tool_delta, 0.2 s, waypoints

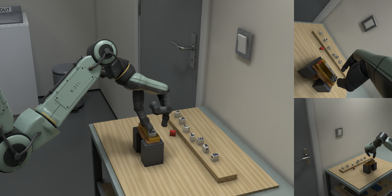R 31 536 977, 20 93 -30, 91 -6 41, 14, tips 20 33 148, 20 80 150, 8 52 87, -13 48 80. Base. Camera 676, 0 42 91, 100 -1 0

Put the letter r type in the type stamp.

R491529501489502470501t500500500i500497499m500501503r500500500 B500500500
